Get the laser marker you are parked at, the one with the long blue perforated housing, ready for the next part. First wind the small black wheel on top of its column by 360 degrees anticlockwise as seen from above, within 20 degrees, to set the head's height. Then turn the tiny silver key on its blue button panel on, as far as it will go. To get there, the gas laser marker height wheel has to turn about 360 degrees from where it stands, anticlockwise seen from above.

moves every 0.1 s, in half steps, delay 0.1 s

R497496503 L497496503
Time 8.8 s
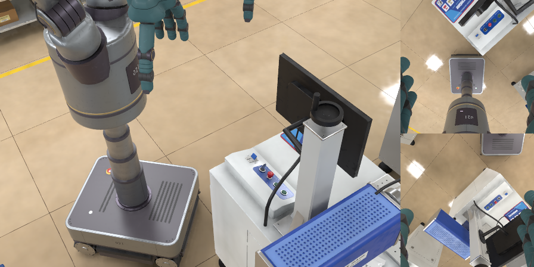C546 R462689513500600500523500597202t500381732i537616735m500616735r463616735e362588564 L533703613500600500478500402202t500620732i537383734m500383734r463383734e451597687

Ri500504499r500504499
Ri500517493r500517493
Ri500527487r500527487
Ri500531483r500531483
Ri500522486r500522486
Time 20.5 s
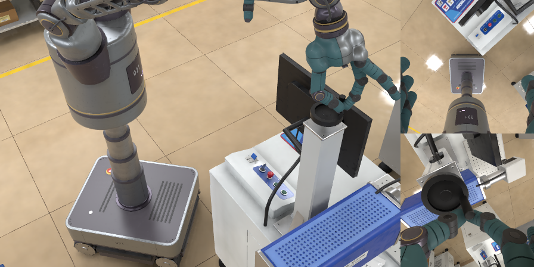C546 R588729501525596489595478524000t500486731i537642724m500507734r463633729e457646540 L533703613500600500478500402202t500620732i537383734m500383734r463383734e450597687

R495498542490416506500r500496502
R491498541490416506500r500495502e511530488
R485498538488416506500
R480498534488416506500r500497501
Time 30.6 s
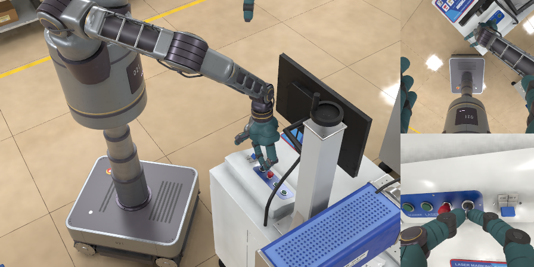C546 R543876576505599486457515589001t500483732i537664707m500513735r463664706e476709544 L533703614500600500478500402202t500620732i537383734m500383734r463383734e450597687

R498498502500516498500t500512494i500493506m500482490r500492507
R498496502501532496500t500520491i500490508m500472485r500490508
R498496502502554492500i500490508m500472485r500490508
R498494502505570489500t500520491i500490508r500490508e500506500
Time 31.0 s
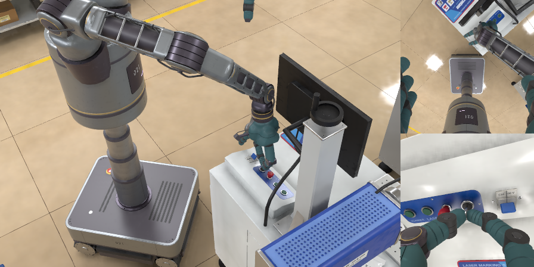C546 R543877576504599486471515595000t500485731i537656714m500510733r463656713e476709544 L534703614500600500478500402202t500620732i537383734m500383734r463383734e450597687

R497494503505576489500i500490507r500490507
R497494503505576489500i500489507r500489507e500512500
R497494503503578488500i500489507r500489507
R495494503503578488500i500489506r500489506
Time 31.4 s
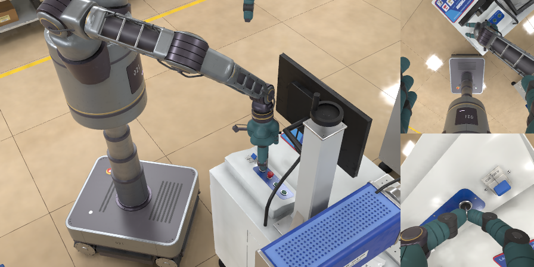C546 R544877575505599486526512596000t500486731i537643723m500510734r463643722e476709544 L533703614500600500478500402202t500620732i537383734m500383734r463383734e450597687

R497494505505578489500t500518492i500489506r500489506e502510502
R497494505505576489500i500492504m500471485r500489506
R497496505504568491500i500492504r500490505
R497496505504560491500e502512502
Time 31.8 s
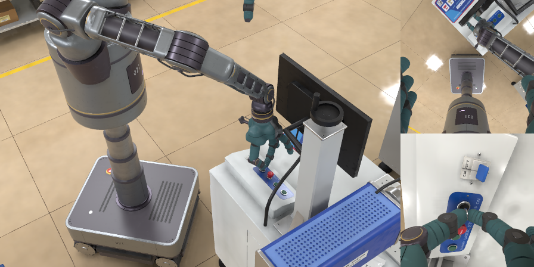C546 R544876575505599485574506567000t500486731i537631730m500511734r463630730e476708545 L533703614500600500478500402202t500620732i537383734m500383734r463383734e450597687

R497496505504548493500i500495502
R497496505503536495500
R497496505503520497500
hold
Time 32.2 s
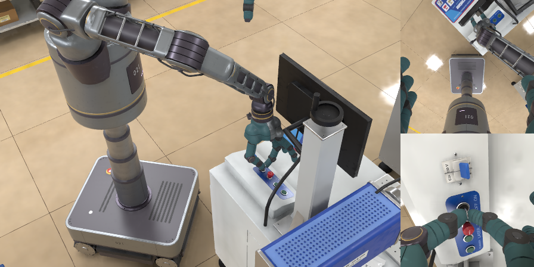C546 R543876575505599485592502540000t500486731i537625732m500511734r463625732e476708545 L533703614500600500478500402202t500620732i537383734m500383734r463383734e450597687

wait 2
Rt500509496m500485493
Rt500499500m500499500
Rm500501500
Rt500498500m500501500
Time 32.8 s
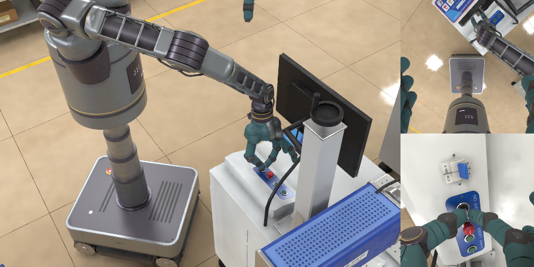C546 R543876575505599486592501539000t500485731i537624732m500513735r463625732e476708545 L533703614500600500478500402202t500620732i537383734m500383734r463383734e450597687

Rt500498500m500501499
Rt500498499m500502499
Rt500495500i500516492m500506500r500516492
Rt500494500i500526486r500522488
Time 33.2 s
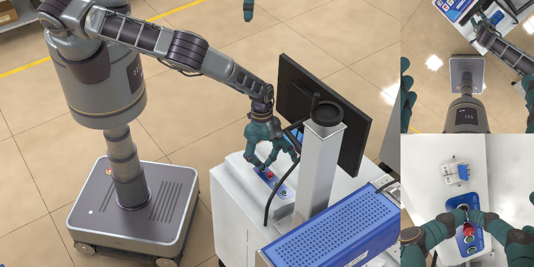C546 R543876576505599486592501539004t500482731i537625732m500514734r463625732e476708545 L533703614500600500478500402202t500620732i537383734m500383734r463383734e450597687

Rt500496501i500529481r500522487
Rt500499501i500519486m500501500r500521485
R498488502t500495501i500514489m500506500r500517487
R495476503t500489500i500509493m500512500r500512490
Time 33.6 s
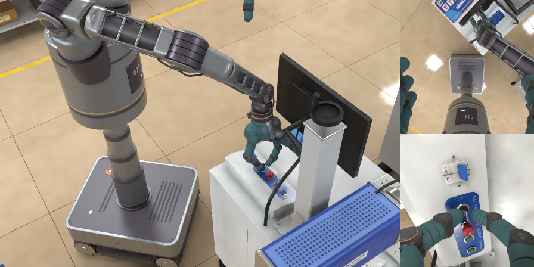C546 R543876576505599486592501539013t500477731i537655714m500519735r463651717e476708545 L533703614500600500478500402202t500620732i537383734m500383734r463383734e450597687

R485462503t500484500m500516500r500506495
R470454504t500486500m500513500r500503497
R451448501i500501499e487456477
R432446501e482450471
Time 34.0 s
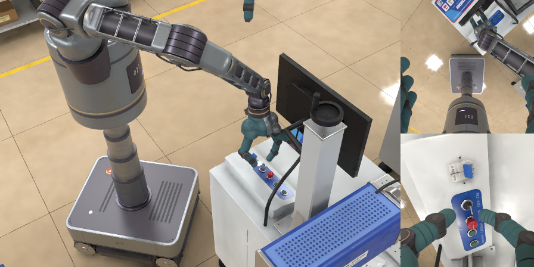C546 R540869576506599486592500539045t500462732i537663707m500536734r463663707e475701543 L534703614500600500478500402202t500620732i537383734m500383734r463383734e450597687

R418450500e476446468
R412454499r500501500e477448472
R408460498e477454474
R410462498e479462477
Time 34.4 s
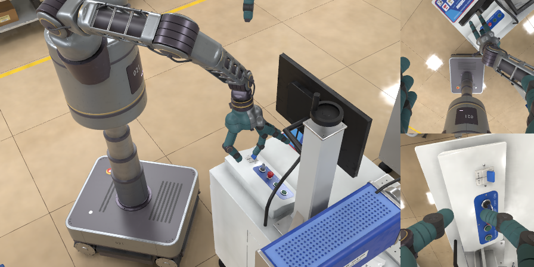C546 R524859576507599486592499540049t500459732i537664707m500537735r463665706e470688536 L533703614500600500478500402202t500620732i537383734m500383734r463383734e450597687

R408468498e477466476
R408468498e477470476
R406470497
R406470497
